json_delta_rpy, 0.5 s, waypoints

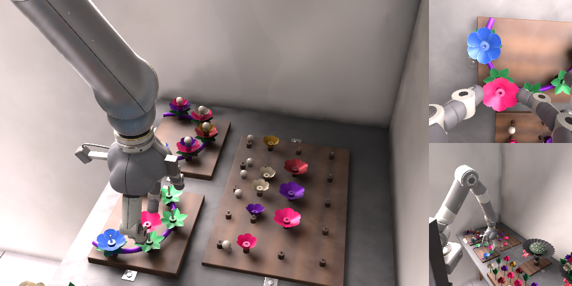R 372 -238 899, 3 3 -100, 71 70 4, 43, tips 0 -35 176, 30 94 176, 0 32 178, -30 100 175. Base. Camera 125 -850 1565, 43 67 -61, 84 -54 0

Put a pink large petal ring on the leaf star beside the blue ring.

{"arm": {"position": {"x": 0.5, "y": 0.0, "z": -6.4}, "rotation": {"roll": 0.3, "pitch": 0.3, "yaw": 0.2}, "grip": 0.19, "thumb": {"thumb_x": 0.0, "thumb_y": 6.2, "thumb_z": -1.1}, "index": {"index_x": 0.0, "index_y": 0.1, "index_z": -0.1}, "middle": {"middle_x": 0.0, "middle_y": -8.7, "middle_z": -2.2}, "ring": {"ring_x": 0.0, "ring_y": -0.3, "ring_z": 0.2}}}
